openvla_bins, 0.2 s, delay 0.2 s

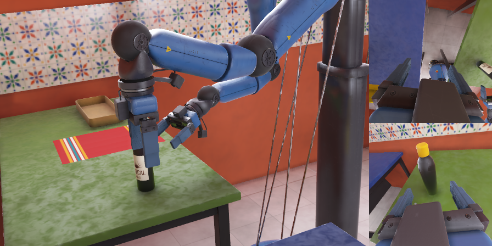R -65 50 1334, -65 62 -44, -68 -21 71, 94. L -81 57 870, 8 94 32, -35 -28 89, 94. Base. Camera 607, -8 -94 -32

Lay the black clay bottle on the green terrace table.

128 128 128 128 128 128 255 128 128 128 128 128 128 255 128 128 128
